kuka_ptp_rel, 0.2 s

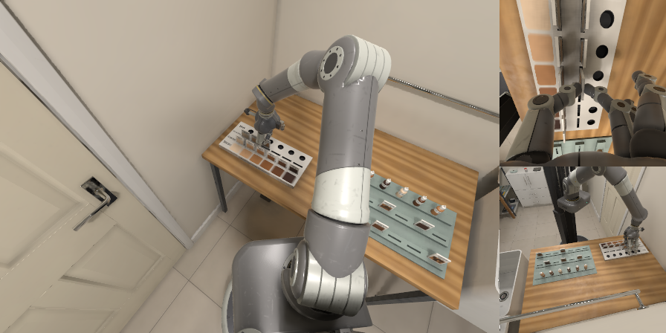R joints 17 52 28 93 -54 48 60, 674 16 97, 9 -7 -99, 77 -63 12, 0, tips 0 -12 176, 30 95 176, 0 10 178, -30 95 176. Torso joints 797. Base. Camera 10 150 893, 55 -5 -84, -9 -100 0

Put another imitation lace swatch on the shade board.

PTP_REL {A1 -0.06, A2 0.50, A3 0.04, A4 -0.67, A5 0.16, A6 0.67, A7 -0.67}
